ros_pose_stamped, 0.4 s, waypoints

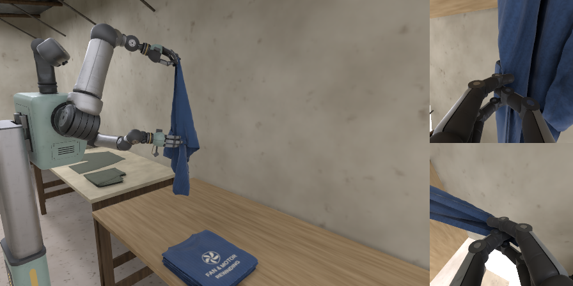R 655 -43 877, 86 -39 -34, 41 11 91, 0, tips 0 11 139, 23 -14 139, 0 21 152, -23 -14 139. L 626 -89 455, 90 -39 -19, 40 92 -3, 0, tips 0 -3 141, 23 11 139, 0 -15 149, -23 9 141. Base. Camera -274 -1211 804, 71 67 -24, 69 -73 1
right_pose: {position: {x: 0.6554, y: -0.0434, z: 0.8773}, orientation: {x: 0.621, y: 0.533, z: 0.243, w: 0.521}}
right_gripper: {position: 0.0000}
right_thumb: {thumb_x: 0.0000, thumb_y: 0.0108, thumb_z: 0.1386}
right_index: {index_x: 0.0230, index_y: -0.0143, index_z: 0.1386}
right_middle: {middle_x: 0.0000, middle_y: 0.0205, middle_z: 0.1522}
right_ring: {ring_x: -0.0230, ring_y: -0.0142, ring_z: 0.1386}
left_pose: {position: {x: 0.6260, y: -0.0894, z: 0.4547}, orientation: {x: 0.147, y: 0.757, z: -0.139, w: 0.621}}
left_gripper: {position: 0.0000}
left_thumb: {thumb_x: 0.0000, thumb_y: -0.0033, thumb_z: 0.1412}
left_index: {index_x: 0.0230, index_y: 0.0112, index_z: 0.1393}
left_middle: {middle_x: 0.0000, middle_y: -0.0147, middle_z: 0.1493}
left_ring: {ring_x: -0.0230, ring_y: 0.0087, ring_z: 0.1405}
base: {forward: 0.0000, left: 0.0000, turn_left: 0.000}

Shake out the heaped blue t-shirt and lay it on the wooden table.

right_pose: {position: {x: 0.6553, y: -0.0434, z: 0.8779}, orientation: {x: 0.621, y: 0.532, z: 0.244, w: 0.521}}
right_thumb: {thumb_x: 0.0000, thumb_y: 0.0260, thumb_z: 0.1266}
right_index: {index_x: 0.0230, index_y: -0.0143, index_z: 0.1387}
right_middle: {middle_x: 0.0000, middle_y: -0.0167, middle_z: 0.1359}
right_ring: {ring_x: -0.0230, ring_y: -0.0140, ring_z: 0.1386}
left_pose: {position: {x: 0.6259, y: -0.0894, z: 0.4545}, orientation: {x: 0.147, y: 0.757, z: -0.139, w: 0.621}}
left_gripper: {position: 0.0003}
left_thumb: {thumb_x: 0.0000, thumb_y: -0.0252, thumb_z: 0.1247}
left_index: {index_x: 0.0230, index_y: 0.0114, index_z: 0.1393}
left_middle: {middle_x: 0.0000, middle_y: 0.0128, middle_z: 0.1373}
left_ring: {ring_x: -0.0230, ring_y: 0.0135, ring_z: 0.1374}
